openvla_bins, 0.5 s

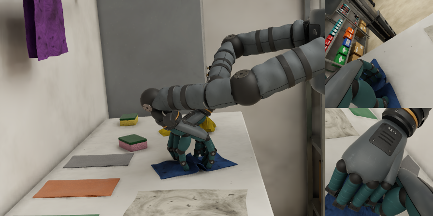R 72 143 1243, 8 98 19, -97 12 -23, 27, tips 15 24 125, 21 66 125, 4 66 125, -13 66 122, -28 68 110. L 94 155 1172, 8 95 29, -97 14 -19, 44, tips 14 -17 124, 21 -78 125, 4 -75 125, -13 -76 122, -28 -77 109. Camera 401, -8 -98 -19

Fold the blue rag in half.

128 129 128 128 128 128 53 127 127 129 128 123 128 128 123 128 128 122 128 128 121 128 128 128 128 128 128 128 55 129 126 128 128 130 128 128 134 128 128 135 128 128 134 128
